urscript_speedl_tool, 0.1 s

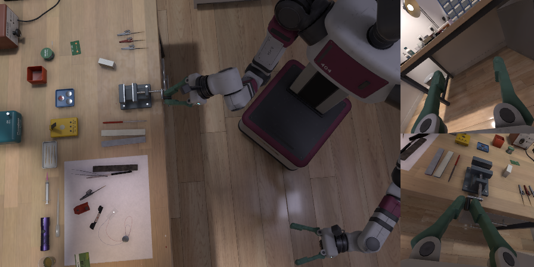R -97 1017 321, -84 54 -7, -8 0 100, 11. L 313 1161 -133, -100 9 -4, -1 31 95, 100. Camera 1822, 0 98 20, 100 0 0

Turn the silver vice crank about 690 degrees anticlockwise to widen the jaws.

speedl(in_tool([-0.059, 0.072, 0.037, -0.01, 0.00, 0.01]), a=5) # right
rq_move(232) # right
speedl(in_tool([0.001, 0.002, 0.005, -0.01, 0.00, 0.00]), a=5) # left
rq_move(0) # left
